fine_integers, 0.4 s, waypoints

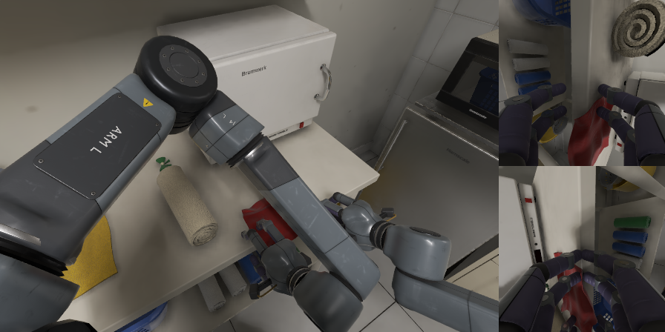R 553 -79 7, 57 58 -58, -41 -41 -81, 0, tips 22 -7 177, 22 8 176, -22 11 177, -22 -9 177. L 426 73 -16, 58 58 -58, 41 41 81, 53, tips 22 36 176, 22 -36 176, -22 -37 176, -22 36 176. Head 14 47. Camera 127 19 605, 66 17 -73, 25 -97 0
55311,-7903,728,-20578,8516,-4354,0,2199,-683,17655,2211,773,17626,-2211,1068,17669,-2211,-892,17699,42634,7334,-1581,9682,23257,12000,5340,2197,3610,17615,2211,-3650,17606,-2211,-3651,17568,-2211,3650,17583,2488,8215

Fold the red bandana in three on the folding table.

55334,-7892,662,-20591,8520,-4352,0,2199,54,17298,2211,-152,17213,-2211,-15,17228,-2211,254,17185,42473,7198,-579,9681,23256,12003,5390,2197,3622,17612,2211,-3698,17597,-2211,-3663,17561,-2211,3709,17572,2491,8215
